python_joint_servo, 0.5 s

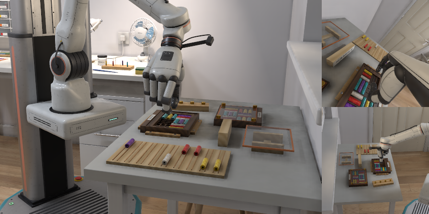R joints -15 7 113 -61 68 79, 585 16 55, -1 1 -100, 49 -87 -1, 27, tips 23 33 155, 23 99 156, 9 62 102, -14 57 90, -31 57 79. Torso joints 313. Base. Camera 1339 -788 377, -68 68 -27, 71 71 1
arm.servo_j([-0.261, 0.126, 1.967, -1.067, 1.192, 1.380])
arm.gripper.move(0.027)
arm.move_thumb(0.023, 0.033, 0.155)
arm.move_index(0.023, 0.099, 0.156)
arm.move_middle(0.009, 0.062, 0.102)
arm.move_ring(-0.014, 0.057, 0.090)
arm.move_little(-0.031, 0.057, 0.079)
torso.move(0.313)
base.move(0.000, 0.000, 0.000)

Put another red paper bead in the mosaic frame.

arm.servo_j([-0.084, 0.356, 1.670, -1.035, 1.119, 1.223])
arm.gripper.move(0.026)
arm.move_middle(0.008, 0.061, 0.106)
arm.move_ring(-0.014, 0.057, 0.093)
arm.move_little(-0.030, 0.057, 0.083)
